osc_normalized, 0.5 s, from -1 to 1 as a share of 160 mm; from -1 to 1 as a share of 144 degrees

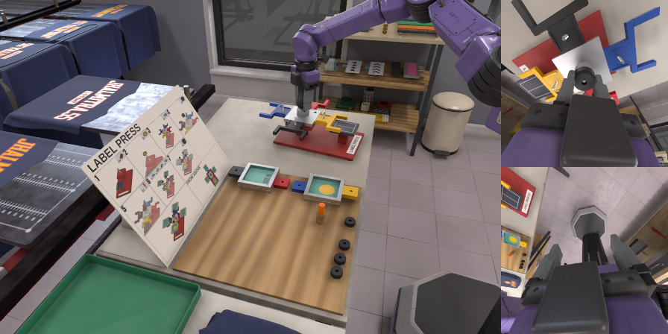R 358 11 389, 0 0 -100, 0 -100 0, 94. L 575 420 131, 0 0 -100, 99 14 0, 36. Base. Camera -416 963 693, 76 -27 -59, -35 -93 -4

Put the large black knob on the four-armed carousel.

[0.000, 0.000, 0.000, 0.000, 0.000, 0.000, -1.00, 0.002, 0.001, -0.002, 0.001, 0.000, -0.430, 0.45, 0.000, 0.000, 0.000]
